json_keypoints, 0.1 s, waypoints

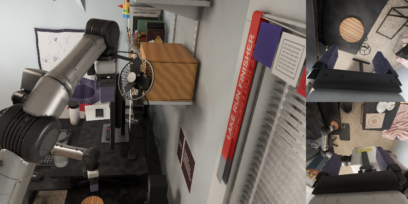R 379 28 1683, 0 0 -100, 0 -100 0, 94. L 367 395 989, 0 0 -100, 0 -100 0, 94. Base. Camera 267 -684 1995, 32 84 -43, 94 -33 6
{"right": {"points": [378.7, 28.5, 1802.6, 378.7, 85.3, 1682.5, 378.7, -28.7, 1682.6]}, "left": {"points": [366.9, 394.9, 1108.8, 367.1, 337.6, 988.9, 367.0, 451.6, 988.7]}, "base": [0.0, 0.0, 0.000]}

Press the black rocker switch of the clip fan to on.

{"right": {"points": [378.6, 28.5, 1802.5, 378.6, 85.5, 1682.5, 378.6, -28.5, 1682.5]}, "left": {"points": [367.0, 395.3, 1108.9, 367.0, 338.3, 988.9, 367.0, 452.3, 988.9]}, "base": [53.4, -12.2, 0.087]}
